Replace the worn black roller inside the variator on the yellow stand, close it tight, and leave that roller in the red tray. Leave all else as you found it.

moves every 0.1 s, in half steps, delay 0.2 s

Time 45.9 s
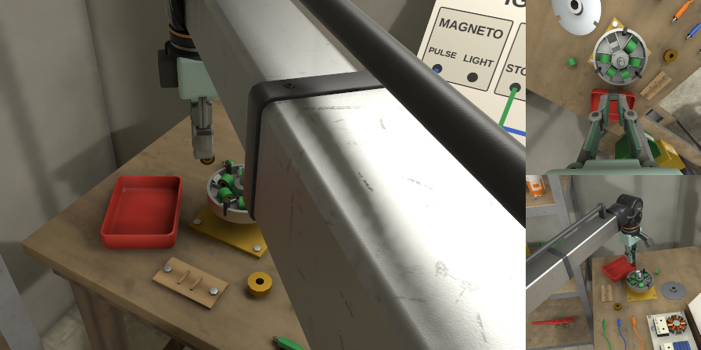C538 R479588375501600500510500401013e485533351

R435548491502536501500
R455536494500524500500
R472528497500516500500
R485516498
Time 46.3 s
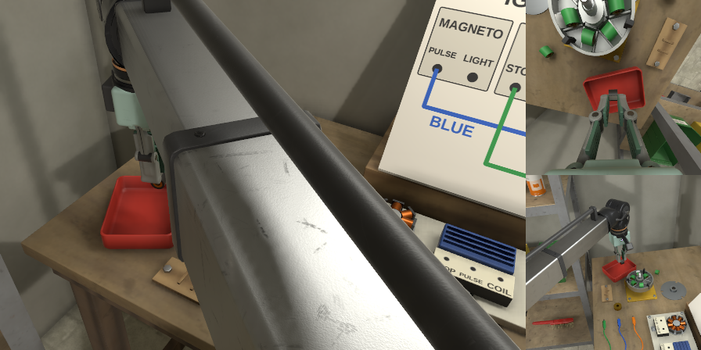C538 R464598373500600500480500402013e474541350

hold
hold
R500500500
hold
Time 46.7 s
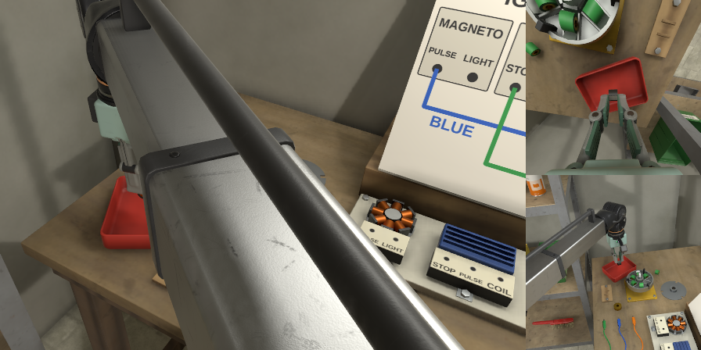C538 R462600373500600500477500403013e472543350

hold
R500512500
R500524500
R500540500
R500546500
R500544500
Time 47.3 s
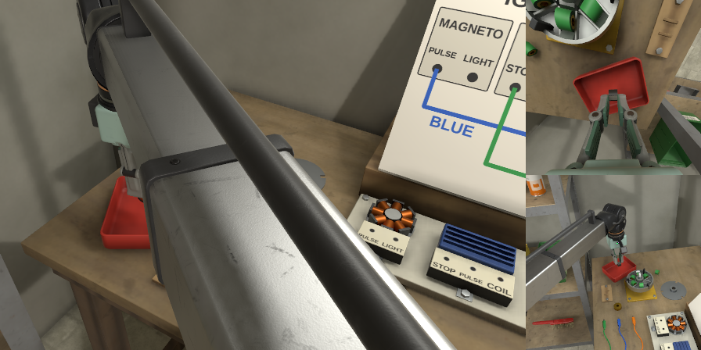C538 R462603373500600500477500403013e472546350

R500536500
R500522500
R500512500500500500513
hold
